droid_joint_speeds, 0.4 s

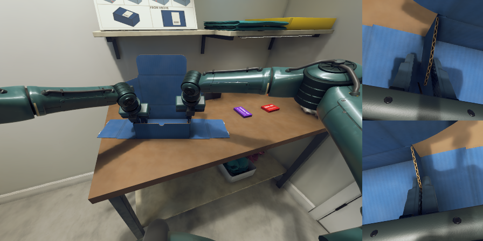R joints 104 26 -107 86 78 -70 72, 597 -121 56, 44 -6 -90, -14 -99 0, 2. L joints 102 23 -112 79 80 -56 54, 633 95 29, 50 -8 -87, -15 -99 0, 28. Torso joints 248. Base. Head -9 36. Camera 115 -13 391, 80 -12 -59, -15 -99 0

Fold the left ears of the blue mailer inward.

[0.00, 0.00, 0.00, 0.00, 0.00, 0.00, 0.00, 1.00, 0.00, 0.00, 0.00, 0.00, 0.01, 0.00, -0.01, 1.00, 0.000, 0.000, 0.000, 0.000, 0.00, 0.00]
